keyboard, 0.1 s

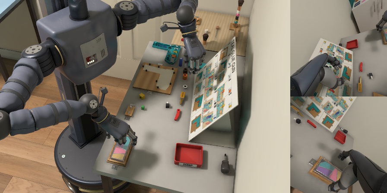R -95 1025 743, 0 100 0, 96 0 -27, 89, tips 15 -6 124, 24 98 125, 6 99 125, -10 40 66, -22 39 60. L 187 875 1000, 0 100 0, -38 0 92, 29, tips 15 -25 125, 23 -68 126, 6 -69 126, -10 -40 66, -21 -39 60. Base. Camera 1099, 0 72 69, 100 0 0

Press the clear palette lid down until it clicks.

R> r17 x4
